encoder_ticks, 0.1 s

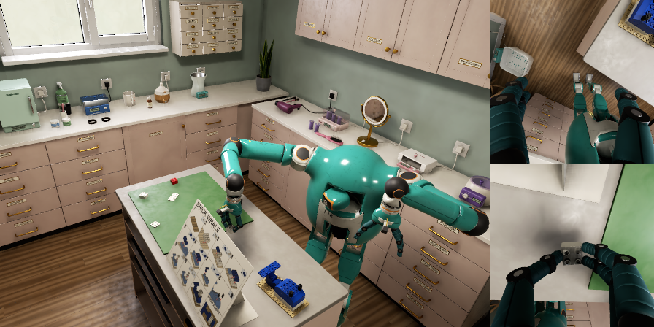R joints 67 88 -51 107 94 -92 145, 425 -391 107, -2 -5 -100, -32 -94 5, 26, tips 0 -21 144, 12 21 146, -12 21 146. L joints 99 66 -50 111 -70 110 -18, 399 183 266, 0 0 -100, 0 -100 0, 126, tips 0 75 145, 12 -74 147, -12 -74 147. Torso joints 467. Base. Camera 1460 160 1105, -78 -38 -50, -46 89 5
2815,3052,1473,3267,3117,1000,3701,26,0,-21,144,12,21,146,-12,21,146,3173,2802,1477,3307,1248,3295,1841,126,0,75,145,12,-74,147,-12,-74,147,467,0,0,2048

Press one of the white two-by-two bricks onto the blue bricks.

2876,2944,1469,3258,3093,945,3800,11,0,1,135,12,3,139,-12,3,140,3172,2802,1477,3307,1247,3294,1841,126,0,75,145,12,-74,147,-12,-74,147,467,0,0,2048
